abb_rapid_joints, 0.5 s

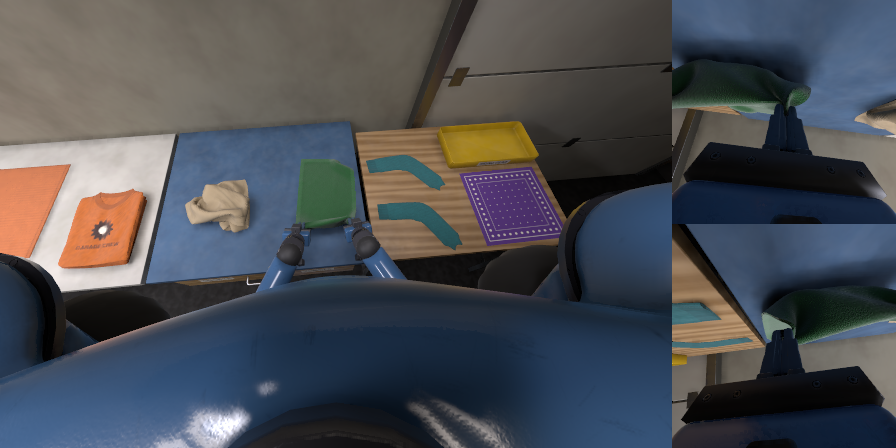R joints -24 -20 101 -19 -38 27, 437 -107 907, 71 9 -70, -13 99 0, 3. L joints -26 -19 101 -20 -39 29, 439 96 906, 71 -10 -70, 14 99 0, 5. Torso joints 838. Base. Head -6 67. Camera 88 -6 1739, 38 -4 -92, -11 -99 0
T_ROB_R: MoveAbsJ [-23.8,-20.3,101.3,-19.1,-37.8,26.7], vmax, fine, tool0;
T_ROB_R: g_MoveTo 3.5;
T_ROB_L: MoveAbsJ [-25.9,-19.4,100.6,-20.5,-38.6,28.7], vmax, fine, tool0;
T_ROB_L: g_MoveTo 4.6;
Set_torso [837.9];
Set_base [0.0,0.0,0.0];
Set_head [-6.1,67.2];

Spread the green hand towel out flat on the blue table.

T_ROB_R: MoveAbsJ [-32.4,-25.2,94.9,-31.4,-33.1,45.8], vmax, fine, tool0;
T_ROB_R: g_MoveTo 0.0;
T_ROB_L: MoveAbsJ [-35.5,-24.1,93.8,-34.2,-34.8,50.1], vmax, fine, tool0;
T_ROB_L: g_MoveTo 2.9;
Set_base [0.0,0.1,0.0];
